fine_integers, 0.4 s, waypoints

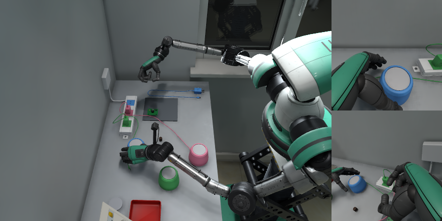R 557 -379 1051, -3 76 -64, 100 5 1, 10, tips 18 29 106, 18 65 108, 7 43 74, -10 40 66, -21 39 59. L 643 -100 911, 5 -65 -76, -100 -7 0, 96, tips 15 12 123, 21 -106 124, 4 -106 125, -12 -107 122, -28 -103 103. Base. Camera 574 716 1962, -6 -70 -71, -100 9 -1
55729,-37876,105148,-16513,-17460,-7794,1008,1788,2914,10595,1787,6507,10783,654,4337,7392,-1011,3994,6593,-2113,3884,5949,64270,-9972,91101,18853,-17485,6947,9600,1496,1244,12264,2111,-10554,12394,370,-10647,12510,-1238,-10653,12160,-2775,-10345,10272,0,0,0

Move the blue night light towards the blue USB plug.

55717,-37871,105166,-16509,-17460,-7798,1025,1786,2896,10596,1787,6513,10779,654,4338,7403,-1016,4000,6611,-2158,3882,5948,64404,-11277,88639,18881,-17479,6977,9600,1498,1248,12262,2183,-10614,12366,366,-10662,12509,-1236,-10669,12156,-2796,-10504,10235,-1,3,4
